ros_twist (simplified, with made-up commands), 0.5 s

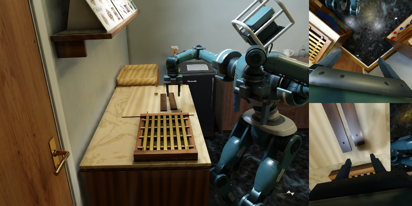R 288 -418 124, 1 1 -100, -86 52 0, 57. L 410 281 300, -1 0 -100, 0 100 0, 110. Base. Camera 1077 848 708, -42 -82 -39, -88 48 -4

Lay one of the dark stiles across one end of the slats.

right_twist: {linear: {x: -0.106, y: -0.198, z: 0.000}, angular: {x: 0.00, y: 0.00, z: 0.09}}
right_gripper: {position: 0.057}
left_twist: {linear: {x: 0.000, y: 0.000, z: 0.000}, angular: {x: 0.00, y: 0.00, z: 0.00}}
left_gripper: {position: 0.110}
cmd_vel: {linear: {x: 0.000, y: 0.000}, angular: {z: 0.000}}
